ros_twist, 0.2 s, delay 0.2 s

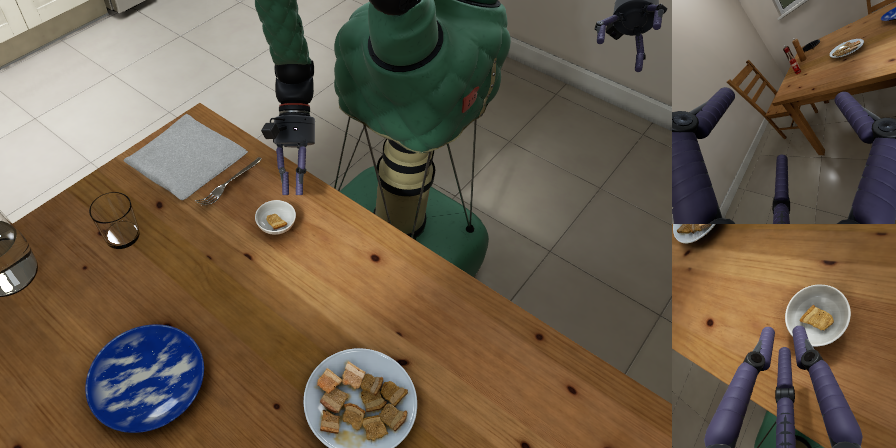R 59 -518 74, 49 -56 -67, -71 -70 8, 23. L 445 42 297, 36 -93 -7, -93 -36 -4, 102. Camera 672 -1105 1000, -41 48 -78, 76 65 0

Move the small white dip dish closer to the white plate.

right_twist: {linear: {x: 0.016, y: -0.018, z: -0.056}, angular: {x: 0.00, y: 0.00, z: 0.00}}
right_gripper: {position: 0.023}
left_twist: {linear: {x: 0.000, y: -0.002, z: 0.000}, angular: {x: 0.00, y: 0.00, z: 0.00}}
left_gripper: {position: 0.102}
